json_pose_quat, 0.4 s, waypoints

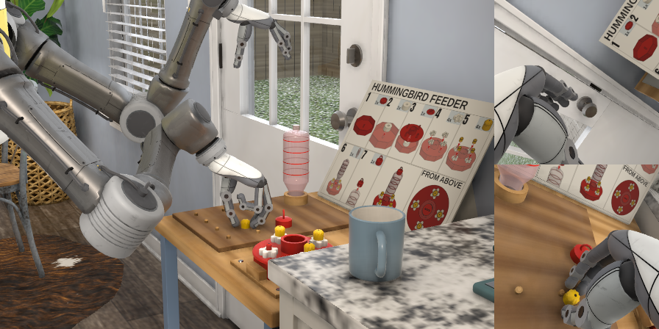R 579 -129 26, 0 0 -100, 97 -24 0, 20, tips 15 31 134, 26 67 135, 7 67 135, -11 44 71. L 698 213 312, 18 26 -95, -98 3 -18, 104, tips 9 10 133, 25 -112 135, 6 -113 135, -11 -113 131. Base. Camera 280 -1519 508, 21 95 -25, 98 -22 -1
{"right": {"position": [0.579, -0.129, 0.026], "rotation": [0.001, 0.788, 0.616, -0.001], "gripper": 0.020, "thumb": [0.015, 0.031, 0.134], "index": [0.026, 0.067, 0.135], "middle": [0.007, 0.067, 0.135], "ring": [-0.011, 0.044, 0.071]}, "left": {"position": [0.698, 0.213, 0.312], "rotation": [0.160, -0.695, 0.701, 0.030], "gripper": 0.104, "thumb": [0.009, 0.010, 0.133], "index": [0.025, -0.112, 0.135], "middle": [0.006, -0.113, 0.135], "ring": [-0.011, -0.113, 0.131]}, "base": [0.000, 0.000, 0.000]}

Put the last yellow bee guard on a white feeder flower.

{"right": {"gripper": 0.008, "thumb": [0.016, 0.035, 0.134], "index": [0.026, 0.058, 0.136], "middle": [0.007, 0.059, 0.135], "ring": [-0.011, 0.044, 0.070]}}
